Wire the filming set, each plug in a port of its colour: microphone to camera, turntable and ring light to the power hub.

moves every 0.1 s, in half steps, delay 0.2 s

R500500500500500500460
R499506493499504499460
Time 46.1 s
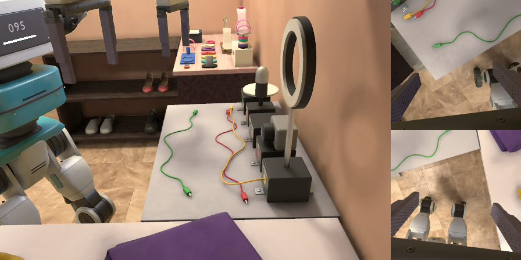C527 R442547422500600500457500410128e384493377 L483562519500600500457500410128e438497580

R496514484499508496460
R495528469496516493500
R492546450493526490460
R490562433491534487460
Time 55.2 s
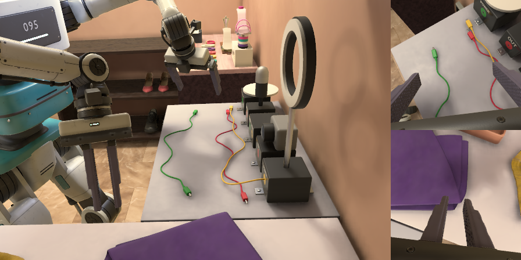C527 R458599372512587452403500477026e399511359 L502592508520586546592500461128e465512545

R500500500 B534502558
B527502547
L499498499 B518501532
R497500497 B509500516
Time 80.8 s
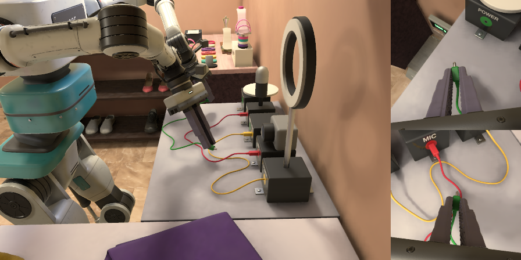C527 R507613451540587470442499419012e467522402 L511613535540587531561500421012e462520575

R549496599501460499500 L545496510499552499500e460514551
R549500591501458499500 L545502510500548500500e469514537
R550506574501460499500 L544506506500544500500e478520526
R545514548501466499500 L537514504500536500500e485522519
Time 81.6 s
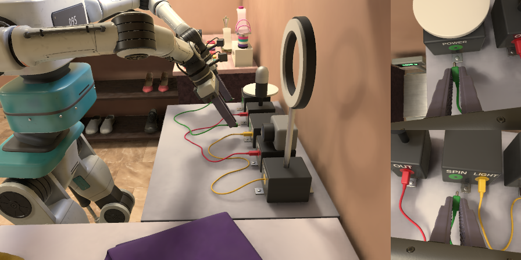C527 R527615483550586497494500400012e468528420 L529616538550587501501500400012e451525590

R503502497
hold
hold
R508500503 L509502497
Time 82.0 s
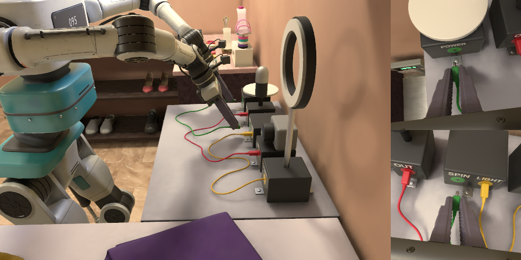C527 R528617483550586499498500400012e468530419 L530616538550587499498500400012e452525589

R517500503 L517502495
R520500504 L521502497
R520500501 L521500499
R518500502 L518500499
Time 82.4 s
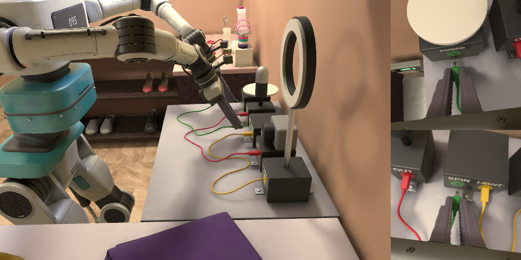C527 R530617483550586499498500400012e468530420 L532617537550587499498500400012e453525588

R517500501 L517500501
R517498501 L518498499
R520498498500500497500 L518498499500500497500
R524498499500500494500 L523498501500500494500
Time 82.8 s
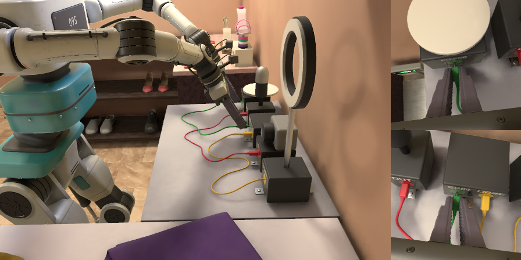C527 R534617483550587499498500400012e467532422 L536617537549587499498500400012e455526586

R527496500 L525498501500500494500
R531496498500500492500 L528496501500500494500
R531496498 L525496501499500493500
L525496501
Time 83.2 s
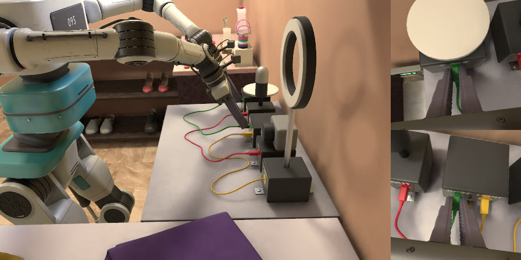C527 R536617483550587498497499400012e467533424 L538617537550587499498500400012e456526585

hold
hold
R534494498502500490500 L531494501500500492500
R538494500502500487500 L537494501500500489500
R540494499 L540494501
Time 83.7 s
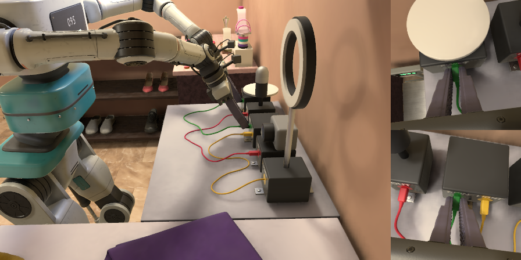C527 R536617483550587498497499400012e467533424 L538617537550587499498500400012e456526585

R537494498502500490500 L537494501499500490500
R524496499502500493500 L523498501500500494500
R508500500503500497500 L508500500500500497500
R501500499501500499500 L501502501499500499500
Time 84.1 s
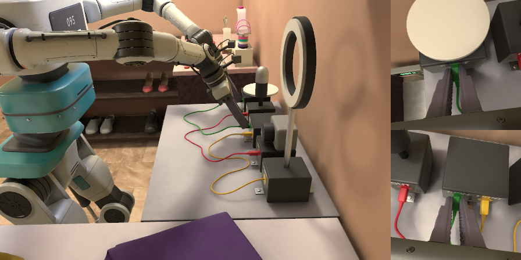C527 R536617483550587498497499400012e467533424 L538617537550587499497500400012e456526584

R497500500 L497502500
R497500500 L496502501
hold
hold
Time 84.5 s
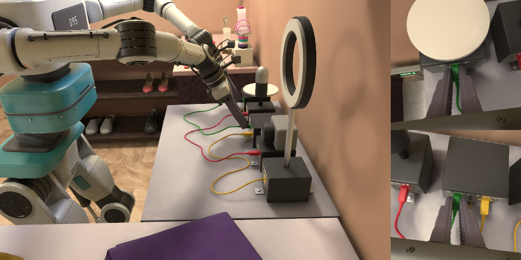C527 R536617483550586499497500400012e468532423 L538617537550586499497500400012e456526585

R497500500500500500514 L497502500501500501514
hold
hold
hold
hold
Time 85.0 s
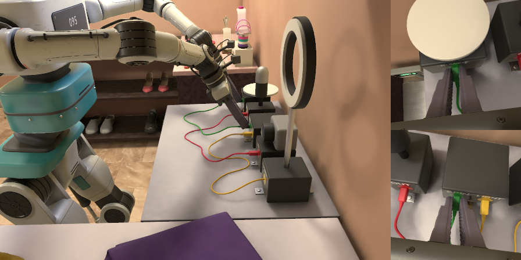C527 R536617483551586499498500400012e467532423 L538617537551586499498500400012e456526585

hold
R497496500 L497496500
R492492500 L493492501
R482482498 L484482501
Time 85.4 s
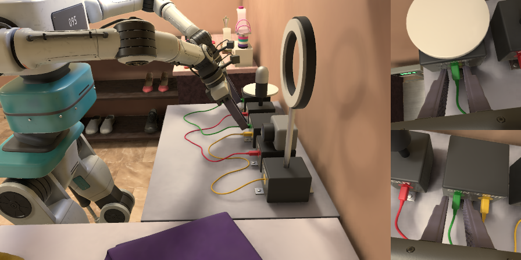C527 R536617483550586499498500400026e467532423 L537617537550587499497500400026e455526585

R469470490 L473472500
R454460480 L458462501
R440452468 L442452502e464474528
R434450458 L435448501
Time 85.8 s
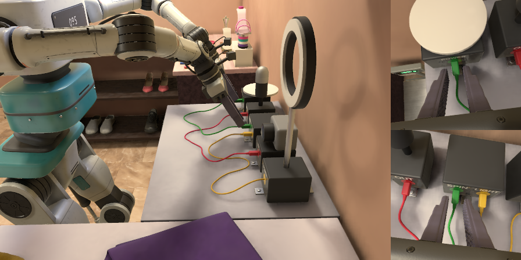C527 R532613482550586499498500400026e468528419 L534613537550587499497500400026e453525588

R435454451 L434452499
R448462459 L446462501
R463476472 L463476502
R479490484 L479488501
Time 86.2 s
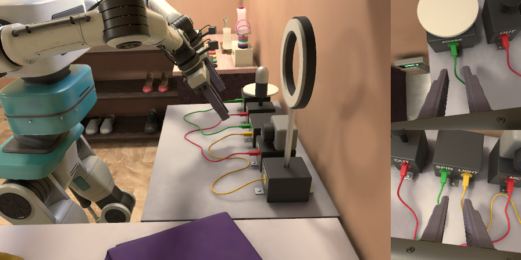C527 R518602474551586499498500400026e466518406 L520602537551586499497500400026e444520595

R493496493
hold
L500500500
hold
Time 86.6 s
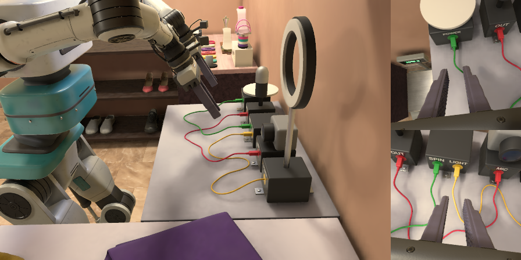C527 R513599470551586499498500400026e465515401 L515599537550586499498500400026e440520598

hold
hold
hold
hold
